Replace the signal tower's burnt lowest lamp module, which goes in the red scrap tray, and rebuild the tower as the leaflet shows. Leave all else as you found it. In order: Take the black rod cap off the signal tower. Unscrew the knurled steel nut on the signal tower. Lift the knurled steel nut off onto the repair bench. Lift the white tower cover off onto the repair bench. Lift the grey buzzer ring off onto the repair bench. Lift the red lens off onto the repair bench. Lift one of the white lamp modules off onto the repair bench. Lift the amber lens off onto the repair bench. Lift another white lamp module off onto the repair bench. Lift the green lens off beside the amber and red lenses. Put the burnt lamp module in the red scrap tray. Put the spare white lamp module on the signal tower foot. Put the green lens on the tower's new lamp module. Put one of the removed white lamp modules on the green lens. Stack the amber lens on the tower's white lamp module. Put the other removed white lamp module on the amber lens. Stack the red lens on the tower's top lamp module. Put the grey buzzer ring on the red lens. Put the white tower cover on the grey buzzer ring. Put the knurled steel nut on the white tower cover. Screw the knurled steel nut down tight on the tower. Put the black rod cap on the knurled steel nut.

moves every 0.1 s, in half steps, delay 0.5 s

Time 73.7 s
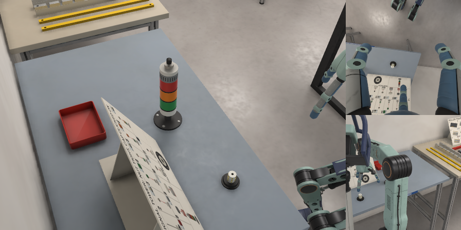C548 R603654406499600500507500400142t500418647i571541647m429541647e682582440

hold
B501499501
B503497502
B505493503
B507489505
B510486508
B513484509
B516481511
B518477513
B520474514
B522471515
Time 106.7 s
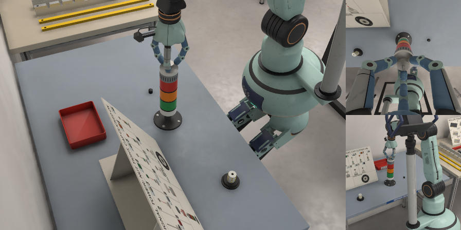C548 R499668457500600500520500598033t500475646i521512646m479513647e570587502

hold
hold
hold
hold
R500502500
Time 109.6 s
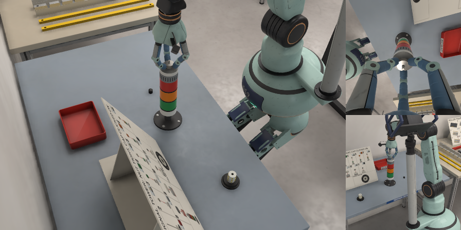C548 R499669457500600500402500522022t500481646i516510646m484510646e570587502

R502498501498388499500
R502498501498386499500
R502498501500388500500
R502498501499388502500
R502498501499390502500
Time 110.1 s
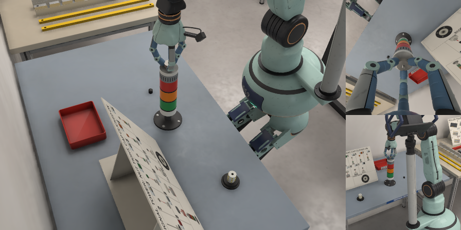C548 R499669457500600500432500427022t500481646i516510646m484510646e570587502

R502498501500388500500
R500498500500390500500
R499498502500388500500
R500498503500388500500i484485489
R499498502500390500500
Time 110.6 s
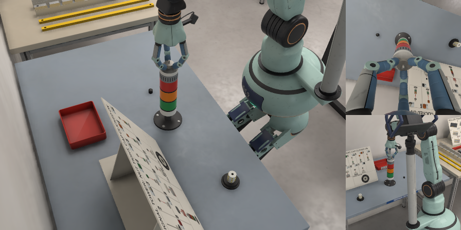C548 R499669457500600500519500402022t500481646i516510646m485510646e570587502

R499498502499398502500
R499498502499436502500
R499498502500476500500
hold
hold
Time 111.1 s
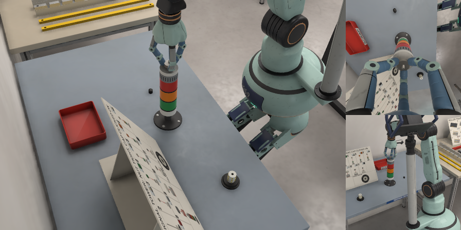C548 R499669457500600500598500478022t500481646i516510646m485510646e570587502

R499498502500506500500t500512495i487489493m514491493
R499498502500512500500t500504499i496496498m505497498
R499498502500530500500t500499500i501501500m499500500
R499498502500552500500t500497500i502502500m497501500
R499500502500580500500i502502499
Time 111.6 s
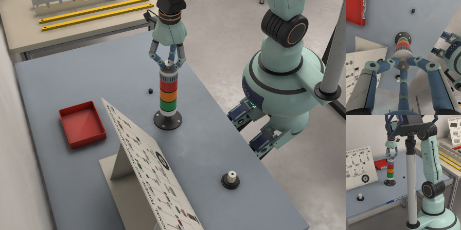C548 R499668457500600500596500527022t500481646i516509646m485510646e570587502

R500500500500602500500
R500500500501608498500
R500500500501610498500i501500501m499501500
R498500499503612500500t500499500i501500501m498501500
R500500500502610501500
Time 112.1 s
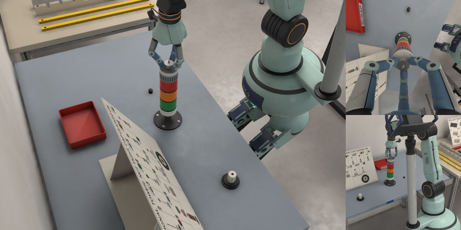C548 R499668457500600500599500512025t500479647i518510646m483511647e570587502

R500500500500610500500
R500500500500610500500t500499500i501501500m499500500
R500502500501612498500
R500500500501610498500
R500500500500614500500
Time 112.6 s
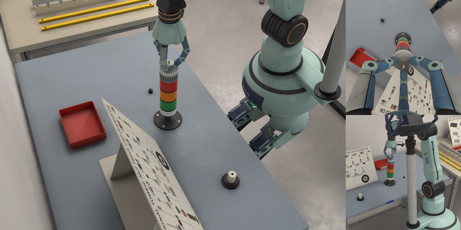C548 R499668457500600500558500419030t500477646i520511646m481512646e570587502

R500500500500614500500
R500500500500612500500
R500500500500610500500
R500500500500612500500
R500500500501612498500
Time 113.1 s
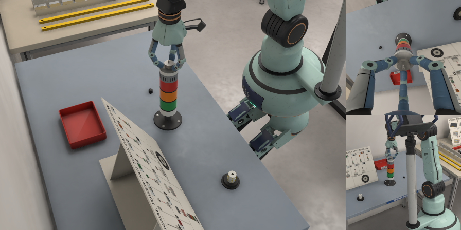C548 R499668457500600500460500408032t500476646i521512646m479512646e570587502

R500500500501612498500
R500500500502610501500
R500500500502612501500
R500500500500612500500
R500500500500612500500
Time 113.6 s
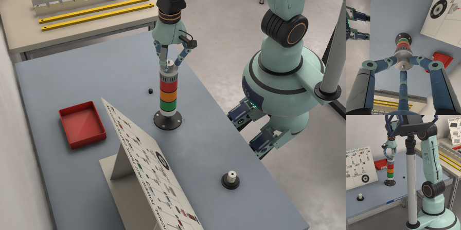C548 R499668457500600500401500489033t500476646i521512646m479512646e570587502

R500500500500612500500
R500500500500612500500
R500500500500612500500
R500500500501610498500
R500500500501604498500
